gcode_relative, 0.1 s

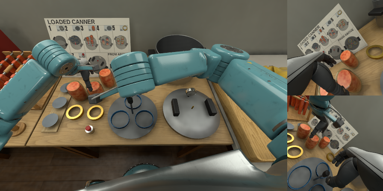R 403 -15 975, 0 0 -100, 100 -3 0, 44, tips 15 18 124, 24 76 125, 7 76 125. L 544 144 935, 0 0 -100, -100 -6 0, 86, tips 16 4 125, 24 -98 126, 6 -97 125. Base. Camera 149 -15 1323, 55 -12 -82, -21 -98 0

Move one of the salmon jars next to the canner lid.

T1 G91 G1 X0.0 Y0.0 Z-10.2 A-0.2 B0.0 C0.0 S43.9
T2 G91 G1 X-0.5 Y0.1 Z-9.7 A0.0 B0.0 C0.0 S86.2
